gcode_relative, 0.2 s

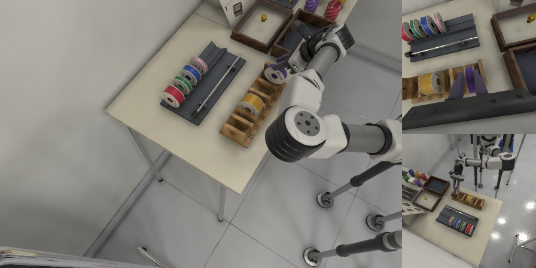R 634 -194 134, 60 -9 -80, -15 -99 0, 22. Camera 574 469 894, 22 -38 -90, -91 -42 -5

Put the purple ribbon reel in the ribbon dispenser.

G91 G1 X9.8 Y-1.5 Z1.9 A0.0 B0.0 C0.0 S0.2
